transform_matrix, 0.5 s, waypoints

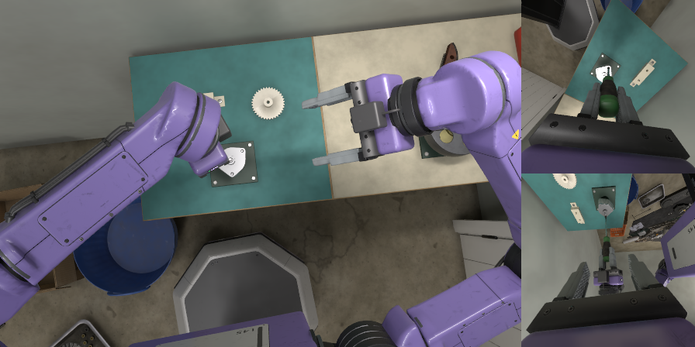R 418 -227 326, 6 73 -68, -100 0 -9, 70. L 438 -57 230, -1 0 -100, 95 32 -1, 29. Camera 320 -127 930, 9 -1 -100, -19 -98 -1
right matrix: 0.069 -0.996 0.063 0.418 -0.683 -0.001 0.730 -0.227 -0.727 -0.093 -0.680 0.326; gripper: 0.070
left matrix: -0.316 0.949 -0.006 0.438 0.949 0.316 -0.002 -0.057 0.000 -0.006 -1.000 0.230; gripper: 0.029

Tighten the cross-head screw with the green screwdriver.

right matrix: 0.069 -0.996 0.062 0.419 -0.684 -0.002 0.730 -0.226 -0.727 -0.093 -0.681 0.326
left matrix: 0.746 0.665 -0.011 0.439 0.666 -0.746 0.010 -0.056 -0.002 -0.014 -1.000 0.228; gripper: 0.019
